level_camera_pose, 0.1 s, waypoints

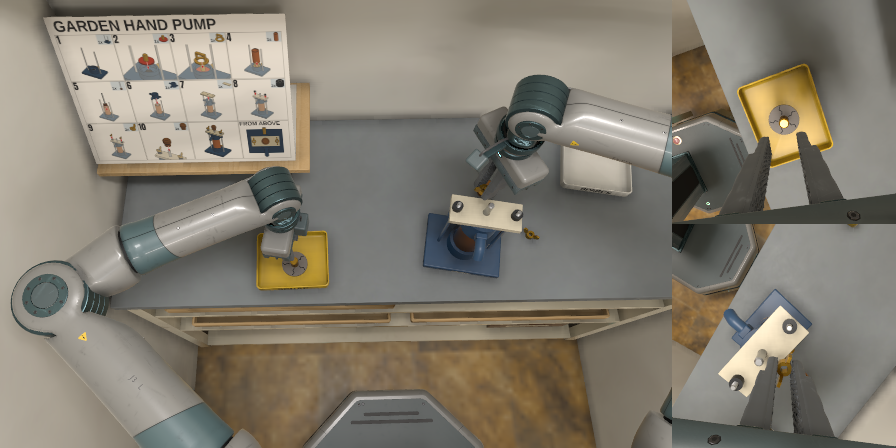R 272 850 390, 0 100 0, -42 0 91, 16. L -96 979 319, 0 100 0, 16 0 99, 32. Base. Camera 1916, 0 94 35, 100 0 0
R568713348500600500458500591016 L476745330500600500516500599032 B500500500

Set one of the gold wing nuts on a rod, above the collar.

R558714343500600500448500586008 L476745330500600500515500599032
